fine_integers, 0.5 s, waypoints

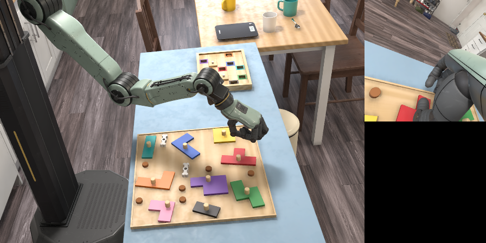R 781 -235 879, 1 0 -100, 97 -24 1, 14, tips 22 33 129, 23 79 131, 8 52 90, -13 48 80. Base. Camera 747 -1364 1848, -13 78 -61, 99 9 -9
78077,-23481,87933,24699,19279,188,1379,2235,3279,12880,2325,7930,13068,801,5207,8959,-1345,4823,7961,0,0,0

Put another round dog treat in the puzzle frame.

78952,-33097,84704,25322,18356,248,1321,2234,3189,12885,2326,7840,13060,801,5211,8974,-1345,4848,7922,1,0,-8
